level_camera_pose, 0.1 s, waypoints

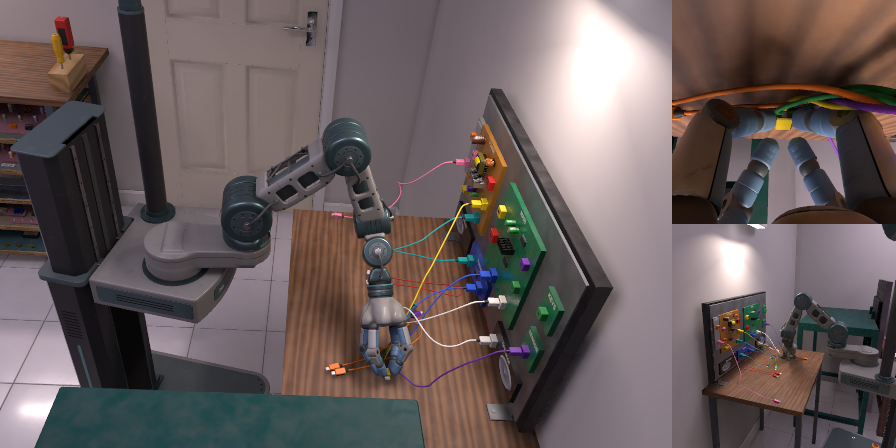R 211 1041 795, 14 69 -71, 79 -51 -34, 23, tips 0 -22 158, 23 0 157, 0 19 157, -20 0 157. Base. Camera 1068, 6 62 78, 100 -9 0
R553760449514569429579449466023t500500500i500500500m500500500r500500500 B500500500

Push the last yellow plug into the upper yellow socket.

R553761448514570430579449466020t500503498i498500500r501500499
